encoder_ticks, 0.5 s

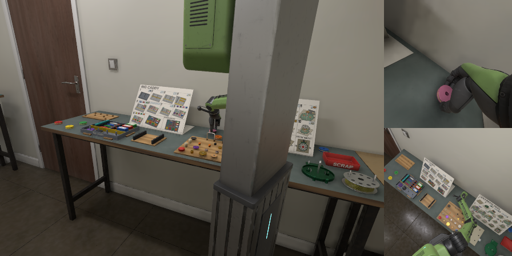R joints 4 35 67 -58 71, 425 -532 19, 0 0 -100, 36 -93 0, 40, tips 15 18 124, 24 73 125, 6 73 125, -10 41 61. Torso joints 845. Base. Camera -307 497 455, 63 -71 -32, -74 -67 3
2089,2441,2813,1391,2851,40,15,18,124,24,73,125,6,73,125,-10,41,61,845,0,0,2048

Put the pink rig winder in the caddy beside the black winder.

2001,2449,3085,1222,2763,25,16,35,121,23,63,123,6,65,122,-10,41,58,845,0,0,2048
